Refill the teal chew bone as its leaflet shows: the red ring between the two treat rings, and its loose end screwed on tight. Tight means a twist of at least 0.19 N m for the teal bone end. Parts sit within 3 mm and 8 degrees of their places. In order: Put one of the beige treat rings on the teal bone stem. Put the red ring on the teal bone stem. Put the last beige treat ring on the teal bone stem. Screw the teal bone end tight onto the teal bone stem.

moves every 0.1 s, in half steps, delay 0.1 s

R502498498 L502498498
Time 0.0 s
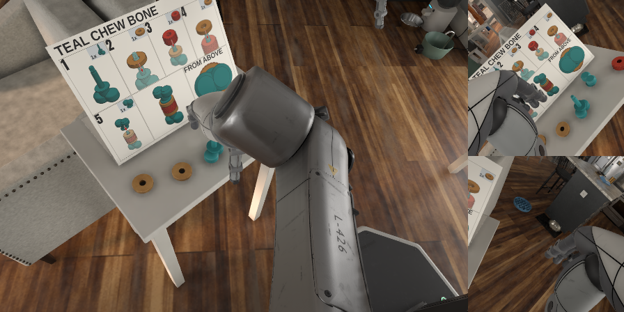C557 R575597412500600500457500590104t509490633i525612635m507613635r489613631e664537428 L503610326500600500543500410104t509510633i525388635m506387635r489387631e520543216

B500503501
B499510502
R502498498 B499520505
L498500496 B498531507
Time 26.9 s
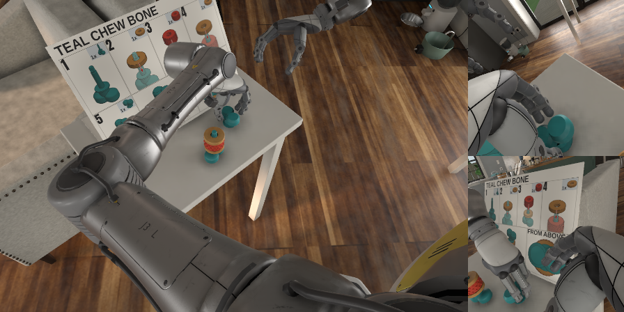C557 R535636410463567436413500550071t511507634i525594635m506595635r489595631e614536398 L508664390500600499417500444040t514478634i526422636m507422635r489457571e464598295

Lt501496500i500505500m500505500
L500498496t501496500i500506500m500505500
Lt501496500i500506500m500505500
Lt501496500i500506500m500505500
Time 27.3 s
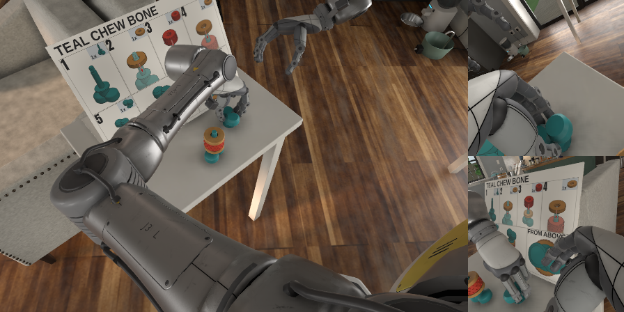C557 R535636410463567436413500550071t511507634i525594635m506595635r489595631e614536398 L508664390500600499417500444030t515474634i526428636m507428635r489457571e464598295

Lt500498500i500502500m500501500
Lt501490498i499504499m500503499r500500498
Lt501483495i499507497m500506497r500500497
L500498498t502481495i499508497m500508497r500500497
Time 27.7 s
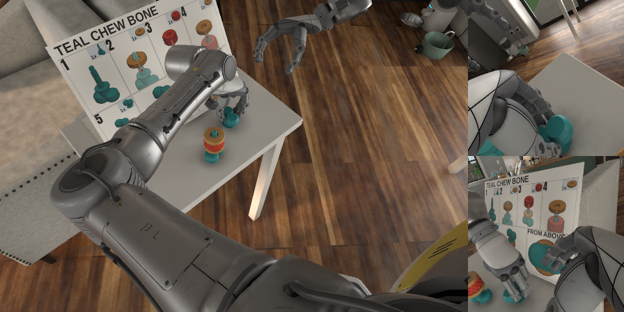C557 R535636410463567436413500550071t511507634i525594635m506595635r489595631e614536398 L508664390500600499417500444027t515472634i526430636m507429635r489457569e464598294

Lt502481495i499510497m499509497r500500497
Lt501482496m499510497r500500497
Lt501482496r500500497
Lt501481495r500499497
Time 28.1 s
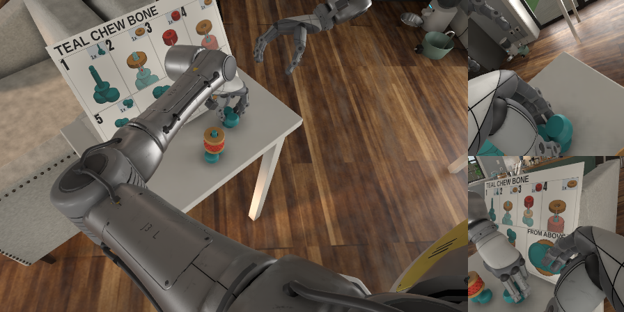C557 R535636410463567436413500550071t511507634i525594635m506595635r489595631e614536398 L508664390500600499417500444026t515472634i526431635m507430635r489457565e464598295

L500496498t501481495m500509497r500499497
Lt501481495r500499497
Lt501481495
Lt501481495r500499498
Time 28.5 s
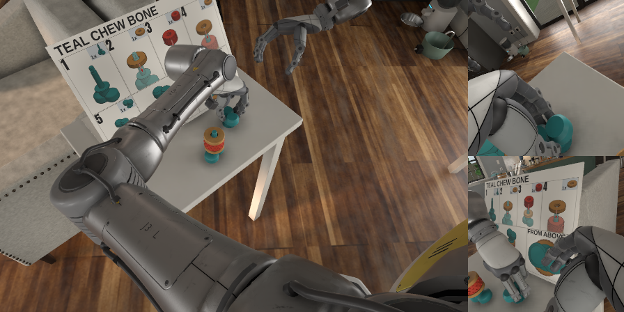C557 R535636410463567436413500550071t511507634i525594635m506595635r489595631e614536398 L508664390500600499417500444026t515472634i526431635m507430635r489455561e464598295

Lt501481495
Rt500499500i499501500m500499500 Lt502481495r500498499
Rt499496501i497506501m499486496r499493499 Lt502481495
Rt498490500i494512500m499463478r499470489 Lt502481495
Rt498486499i493514499m500458459r500451464 Lt502481495
Rt498488498i494510498m501471457r501460449 Lt502481495
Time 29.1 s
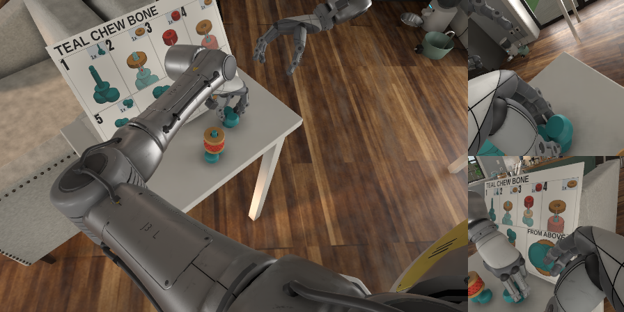C557 R535636410463567436413500550069t510500634i521604636m506565621r488573624e614536398 L508664390500600499417500444026t515472634i526431635m507430635r489453560e464598295

Ri497505499r502481459 Lt502481495
Rm501497489 Lt502481495
Rm500499494r501499493 Lt502481495m499509496
Rm500500495r500501495 Lt502481495
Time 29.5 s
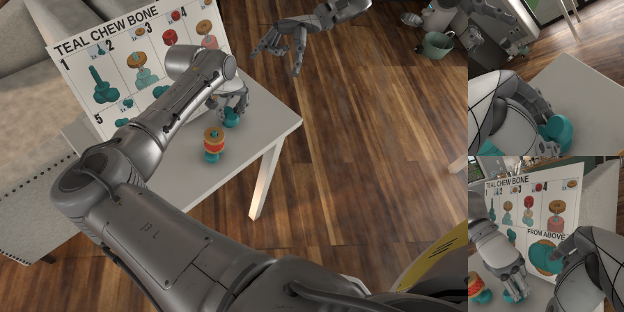C557 R535636410463567436413500550073t509490633i516612634m507546585r489542576e614536398 L508664390500600499417500444026t515472634i526431635m507430635r489453560e464598295

Lt502481495
Rt501506501i500494501 L502492496t502481495
Rt502509501i500490501r500500499 L502476496t502481495e492484506
Rt502511501i500489501 L500454498t502481495
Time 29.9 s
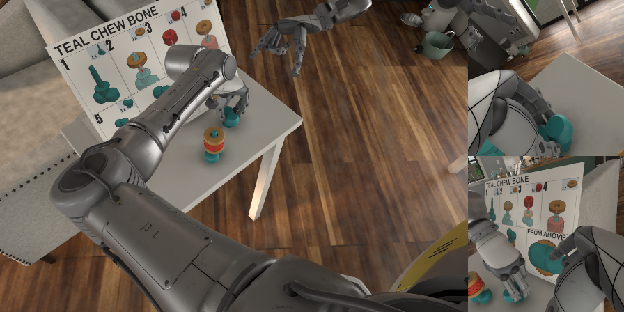C557 R535636410463567436413500550067t509494633i516608635m507547580r489543572e614536398 L509663390500600499417500444026t515472634i526431635m507430635r489453560e463597295

Rt502510500i500490500 L498436498502496500500t502481495
Rt502510500i500490500 L498428494500488500500t502481495
Rt502510500i500490500 L498444492500476500500t502481495
Rt502511500i500490500 L498462494500464500500t502481495i498509498
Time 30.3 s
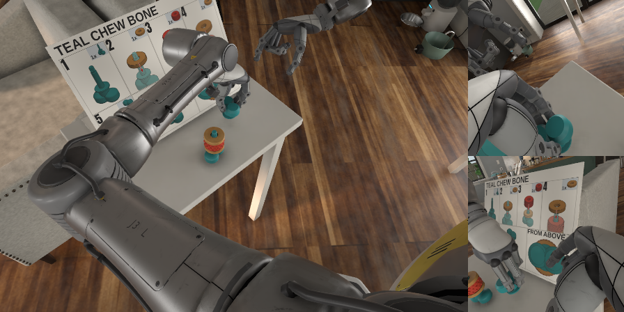C557 R535636410463567436413500550047t512507634i517594635m507547580r489543571e614536398 L508650389499600500421500439026t515472634i526431635m507430635r489453560e458592292

Rt500503500i500497500 L498474492500460498500t502481495
Rt500508500i500492500m500500498r500500498 L499476490500460500500t502481495
Rt500501500i500498500m500501500r500501500 L499476488500460500500t502481495
Rt500502500r500500501 L497476488500458500500t502481495
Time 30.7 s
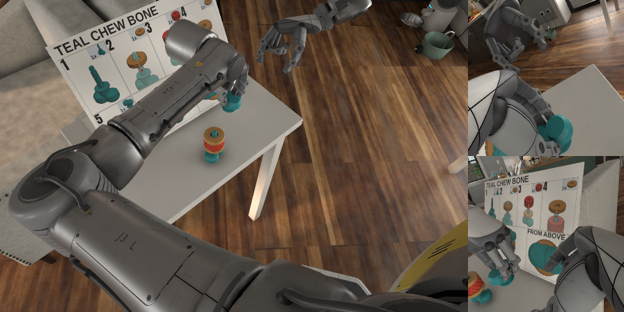C557 R535636410463567436413500550033t513516634i516584636m507547579r489543570e614536398 L508645388500600500441500419026t515472634i525431636m507430635r489453560e456594287

Ri500497500m500500501r500500501 L495476486502460500500t502481495
Rt500507500i501490499m500500498r500500498 L495478484502460500500t502481495
Rt500501500i500501500m500499500r499500500 L495480484500460500500t502481495
R498500494m500500501r500500501 L495482482500460500500t502481495
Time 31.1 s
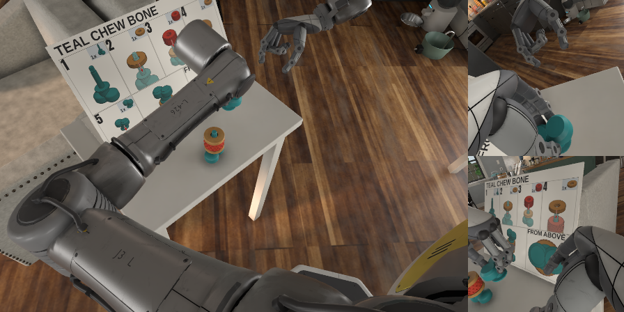C557 R535636410463567436413500550027t513519634i517578635m507547579r489544570e614536398 L506640385500600500467500405026t515472634i525431636m507430635r489453560e457599283

R489506483i499506500m500500501r500500501 L493482480500460502500t502481495
R476514469 L493486478500460502500t502481495
R457524450 L493486478500460502500t502481495
R444532435 L493488478498460500500t501481495
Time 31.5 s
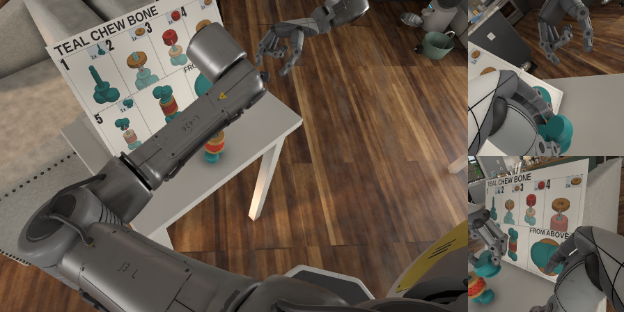C557 R531639406463567436413500550032t513517634i516585635m507547580r489544571e611538398 L505637381500600501496501400026t515472634i525431636m507430635r489453560e458604281

R436536422 L493490478498460500500t501481495
R432538420 L493492476500460502500t501481495
R434540418 L491494473500460502500t501481495
R436542420 L493494474498460502500t501481495
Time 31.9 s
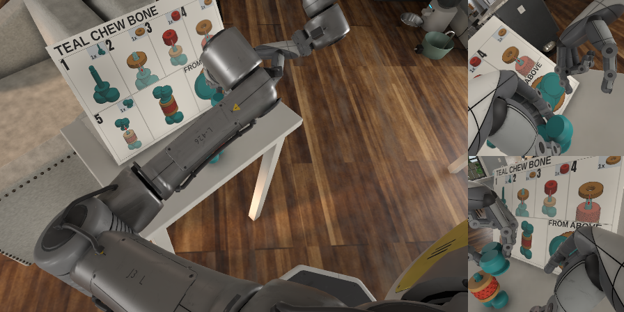C557 R517647391464567435413500550032t513517634i516585635m507547580r489544571e603546397 L503635377500600501526501403026t515472634i525431636m507430635r489453560e462608280

R442546423 L493498476498460502500t501481495
R446546427 L493498476498460502500t501481495
R457544440 L493498476498460500500t501481495
R469538452 L491498475498460502500t501481495e522514509
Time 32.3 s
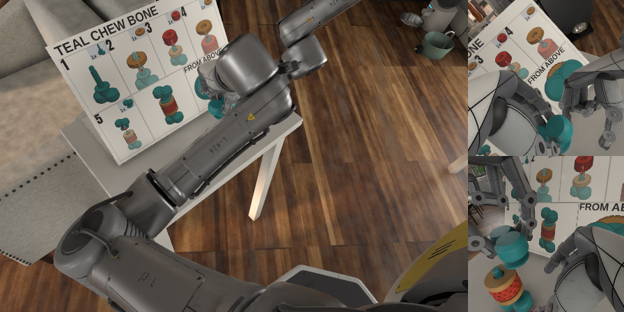C557 R505657375464567435413501549032t513517634i516585635m507547580r489544571e597558394 L501635372500600501553500415026t515472634i525431636m507430635r489453560e466613281

R482528467 L493500476498460502500t501481495e521512511
R489518477 L493502476498460502500t501481495
L493502476498460502500t501481495
R498502496 L495500478498460502500t501481495e491476522
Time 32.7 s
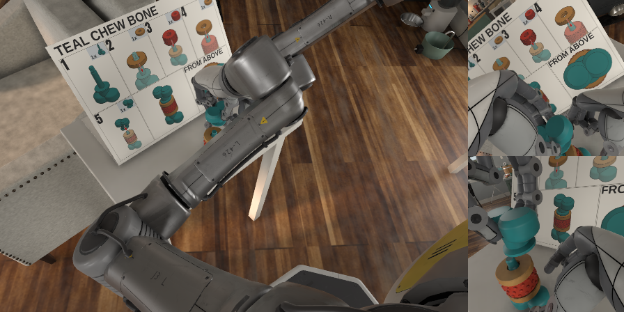C557 R501662369463567436413500550032t513517634i516585635m507547580r489544571e595564393 L499635367500600501575500434026t515472634i525431636m507430635r489453560e471617282

R500498498 L497500478498464500500t501481495e434402536
L491500479498468502500t501481495e422378538
L489500485498480500500t501481495e457422524
Lt501481495e485470509
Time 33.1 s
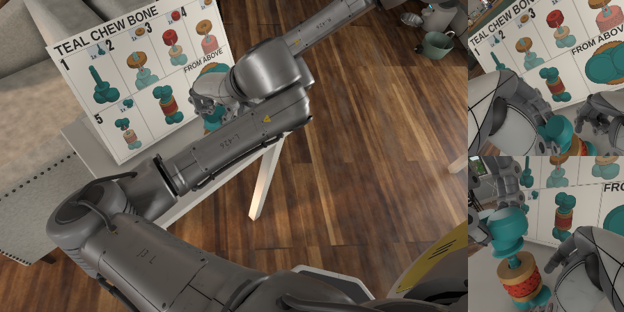C557 R501662369463567436413500550032t513517634i516585635m507547580r489544571e595564393 L497635363499600501589501455026t515472634i525431636m507430635r489453560e460600288

L502498496t501481495
L502498498498500500500t501481495
L502498498t501481495
Lt501481495
